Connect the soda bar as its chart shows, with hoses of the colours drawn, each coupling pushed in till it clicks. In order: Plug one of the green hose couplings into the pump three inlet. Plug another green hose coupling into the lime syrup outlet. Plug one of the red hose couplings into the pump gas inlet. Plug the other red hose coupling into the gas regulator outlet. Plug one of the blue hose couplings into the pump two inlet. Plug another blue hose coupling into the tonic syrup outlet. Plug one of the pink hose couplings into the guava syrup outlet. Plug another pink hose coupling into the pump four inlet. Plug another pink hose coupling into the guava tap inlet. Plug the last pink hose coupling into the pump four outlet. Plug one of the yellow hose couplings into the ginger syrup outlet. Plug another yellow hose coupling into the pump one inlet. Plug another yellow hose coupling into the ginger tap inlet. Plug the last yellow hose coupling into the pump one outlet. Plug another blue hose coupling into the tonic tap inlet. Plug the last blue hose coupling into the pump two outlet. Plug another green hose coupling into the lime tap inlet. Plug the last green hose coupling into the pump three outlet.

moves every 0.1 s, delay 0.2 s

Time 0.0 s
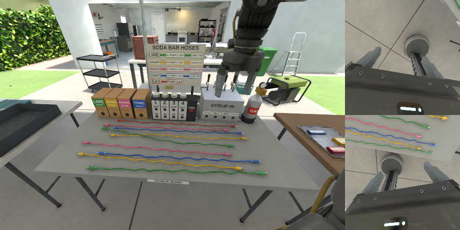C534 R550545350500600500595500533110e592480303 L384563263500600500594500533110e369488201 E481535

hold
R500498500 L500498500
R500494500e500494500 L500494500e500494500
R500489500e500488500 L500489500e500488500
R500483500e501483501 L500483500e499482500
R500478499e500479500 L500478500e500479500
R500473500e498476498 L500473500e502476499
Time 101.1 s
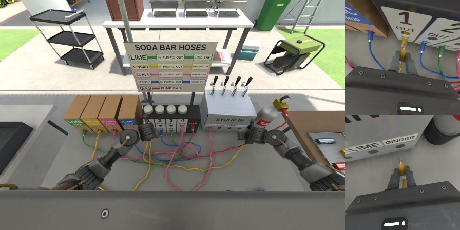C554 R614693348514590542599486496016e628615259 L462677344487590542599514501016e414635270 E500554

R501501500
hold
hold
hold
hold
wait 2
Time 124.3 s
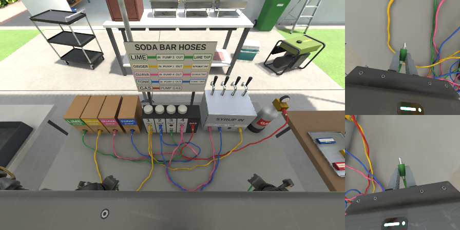C553 R598673279521589541569517430016e624605192 L431679274506596527557474578016e358599265 E500554

R481489532504484497500 L538493533509517495500
R483490533504484496500 L538493534509516496500
R487493537504484495500 L539492534509516497500
R493496540504485493500 L539492535509516498500
R497499544504486492500 L541492537510516498500e527495540
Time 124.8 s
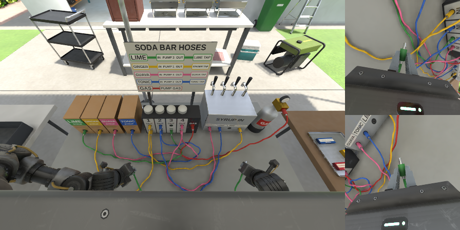C553 R590668297513584553588515454016e625612204 L451676292522590538574459553016e367600282 E500554

R499500547504486491500 L543492538510515498500e530493541
R500500549503486491500 L542492537509515499500e531491539
R500501550502487491500 L541492537509514500500e532490536
R503508548499488490500 L541492537508513500500e533489535
R507516543496489489500 L542491537507512500500e535489532
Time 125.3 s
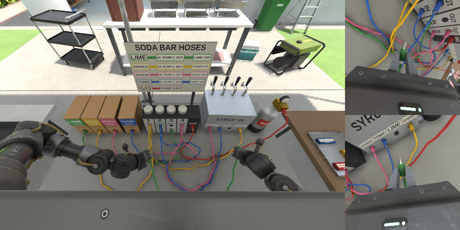C553 R589668318512579560597504476016e628615221 L470672309534583544583451526016e379597298 E500554

R512525534492492490500 L541492536507511500500e535488529
R514531527489495491500 L540493537506510501500
R513535524487498493500 L536499538502507505500
R510535524486500495500 L530506539498504508500e544494521
R506532524489499497500 L518514536497502508500e532502510
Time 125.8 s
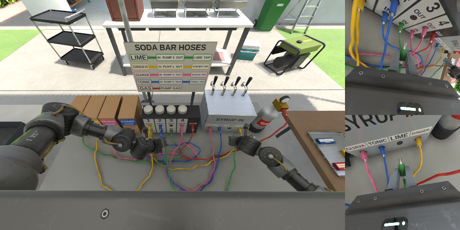C553 R594680338517583553598485491016e625620242 L491669328542578546587451503016e397592314 E500554

R504526522493497498500 L508518530497502505500e519505503
R501517517 L502516520499502502500
R499509510500499499500 L500511511
R500503504 L499505504
R501501501 L500501501
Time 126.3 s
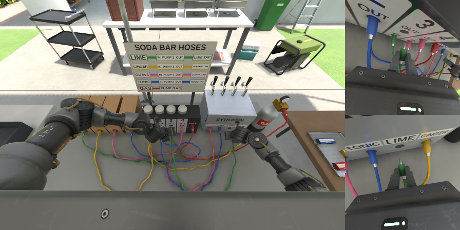C554 R596693348520589541598480496016e615625257 L498676343537583542591459501016e411592319 E500554

hold
hold
R500500501 L499500501
R502500505499501500500 L497501505499501501500
R505499509498501500500 L495502510
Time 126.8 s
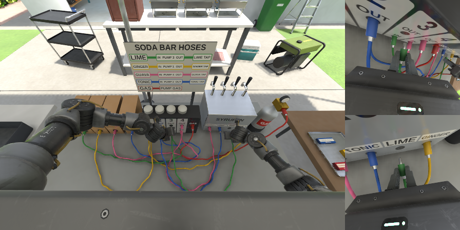C554 R596694349520589542598479496016e615625259 L497677345537583542591459501016e411592319 E500554

R505499512498501500500 L497501512499500500500
R502500511 L499501511
R501499511 L500500510
R501499510 L500500510
R500499515501500500500 L499500516e505495504
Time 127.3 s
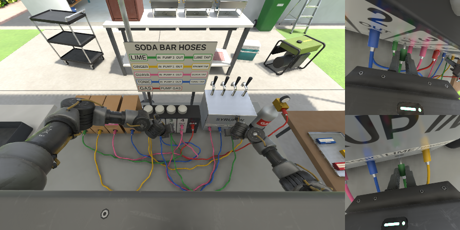C554 R598694354521590539598479496016e612625263 L496677349537584541591459501016e411591319 E500554

R500499519 L498500523501498500500
R501499520502500501500 L498501524
R501499517 L498502522
R501499516
hold
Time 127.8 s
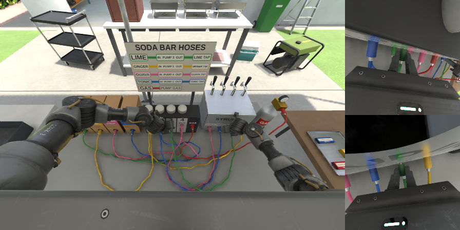C553 R598694361520590539598480496016e610625271 L496677356537584540591459501016e413590323 E500554

hold
R500499507 L498501510
R500500502501500500500 L499501504501499500500
R499500499 L499500500501500500500
R499500497500500499500 L499500497500500500500
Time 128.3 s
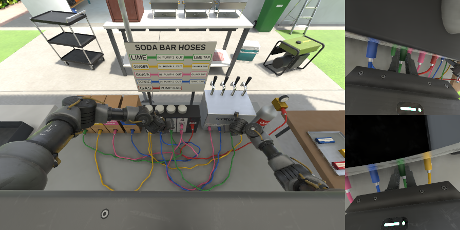C553 R598693360520590539598480496016e610625269 L496677355537584540591459501016e412590321 E500554

hold
R499500499500500500512 L499500499500500500512
hold
hold
L499500499
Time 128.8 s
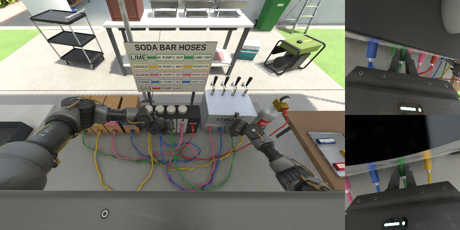C553 R598694359521590539598479496026e610625268 L496677354537584540591459500026e412591320 E500554

hold
hold
R498492491 L496491490e494493502
R496483482500499500500 L491481479
R495473473501497499500 L484472469500501500500
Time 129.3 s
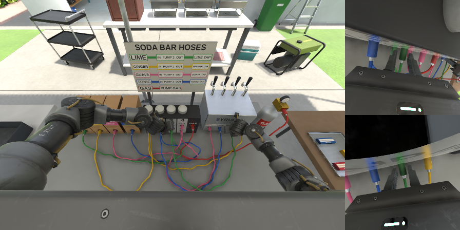C554 R598693357521590539598479496028e610625266 L496676352537584540591459501028e411590320 E500554

R494469469503494498500 L478468464499503499500
R495467469504490496500e517496469 L471467465499504498500e460480493
R497467471505486495500 L465468469498504497500e454477489
R499467473505485495500 L461471471498505497500e450478483
R499469475505485496500 L460473473498505497500e450479478
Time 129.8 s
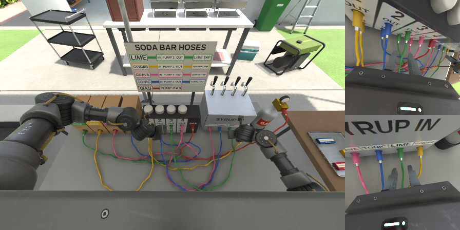C553 R596677343519586547596475508028e618625252 L483661336541583538590457497028e393581318 E500554

R499471477505487497500 L463476476498505498500
R500474480504489497500 L470480481499504498500
R500481485503492498500 L479486487
R501487491502495499500 L486491492499501499500
R500494496 L493495496
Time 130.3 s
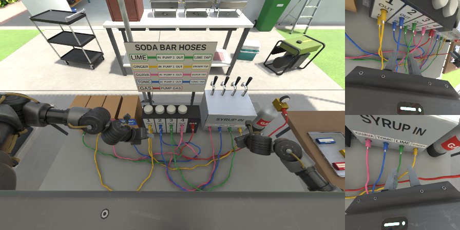C553 R596663332513581557591468525028e630616241 L467649325546582533588453492028e373573307 E500554

hold
hold
hold
hold
hold
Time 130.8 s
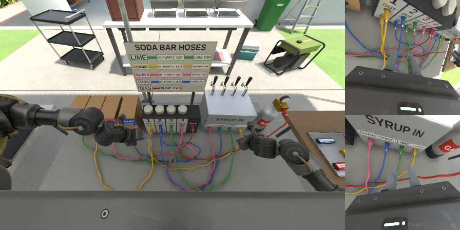C554 R595661331512581558591467527028e631615240 L465648323547582532588453492028e370571305 E500554

hold
hold
hold
hold
L500500500
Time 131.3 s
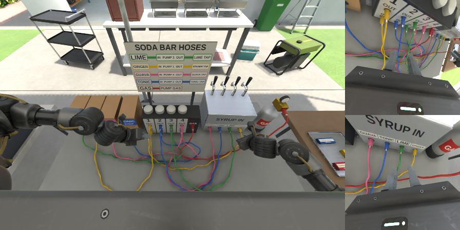C553 R595661331512581558591467527028e631615240 L465648323547582532588453492028e370571305 E500554

hold
hold
hold
hold
hold
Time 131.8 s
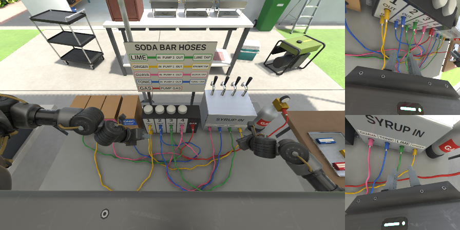C553 R595661331512581558591467527028e631615240 L465648323547582532588453492028e370571305 E500554

done
